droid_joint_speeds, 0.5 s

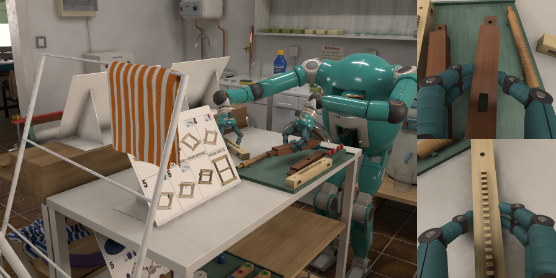R joints 72 54 -30 58 92 -74 35, 677 -278 24, 28 53 -80, 88 -47 0, 29, tips 0 -23 145, 12 23 146, -12 24 146. L joints 91 33 -63 94 -148 79 -19, 642 -11 70, 71 -9 -70, -13 -99 0, 27, tips 0 21 145, 12 -23 146, -12 -24 146. Torso joints 419. Base. Camera 2057 804 577, -72 -64 -29, -66 75 0

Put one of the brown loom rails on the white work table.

[0.00, 0.00, 0.00, 0.00, 0.00, 0.00, 0.00, 0.88, 0.000, 0.000, 0.000, 0.000, 0.000, 0.000, 0.000, 0.000, 0.000, 0.08, -0.28, -0.09, 0.26, 0.02, 0.18, 0.07, 0.90, 0.000, 0.000, 0.000, 0.000, 0.000, 0.000, 0.000, 0.000, 0.000, 0.000, 0.000, 0.000, 0.000]
